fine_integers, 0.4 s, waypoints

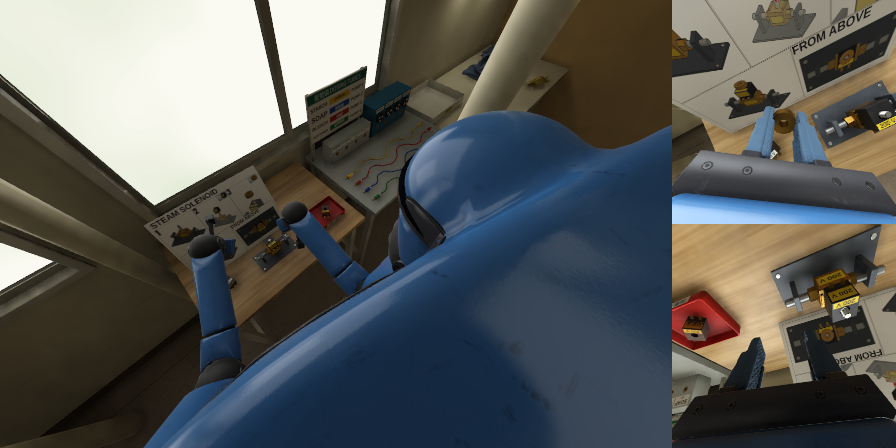R 530 -226 154, 44 -5 -90, 17 98 3, 52. L 611 0 168, 48 -12 -87, -57 -79 -20, 27. Base. Camera 79 -47 906, 38 -36 -85, -69 -72 0
53000,-22587,15370,2404,26749,-123,5218,61139,-28,16839,-28281,9928,-7888,2691,0,0,0

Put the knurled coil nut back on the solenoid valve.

50505,-30428,16370,4057,22436,-439,5218,57795,-7891,15839,-28562,12232,-3608,0,1,3,-2
